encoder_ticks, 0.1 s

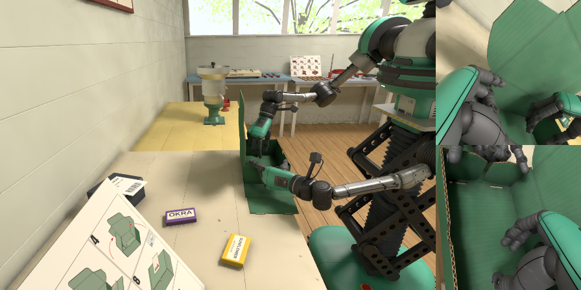R joints 39 16 -41 82 41 -70 -13, 529 -33 54, -8 -9 -99, 65 75 -12, 37, tips 15 21 125, 23 73 126, 7 73 125, -10 40 66, -21 39 60. L joints 14 13 -4 68 109 -54 -15, 532 108 82, 1 -100 -7, -100 -1 -1, 72, tips 15 12 123, 15 -106 124, 6 -43 74, -10 -40 67, -22 -39 60. Torso joints 306. Base. Camera 703 855 470, 0 -92 -40, -100 1 -1
2496,2235,1580,2978,2516,1248,1901,37,15,21,125,23,73,126,7,73,125,-10,40,66,-21,39,60,2212,2199,2005,2822,3290,1433,1876,72,15,12,123,15,-106,124,6,-43,74,-10,-40,67,-22,-39,60,306,0,0,2048

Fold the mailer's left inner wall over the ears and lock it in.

2475,2226,1570,2933,2507,1304,1877,37,15,21,125,23,73,126,7,73,125,-10,41,65,-21,39,60,2212,2199,2005,2821,3291,1432,1876,72,15,12,123,16,-106,124,6,-43,75,-10,-41,67,-21,-39,60,306,0,0,2048
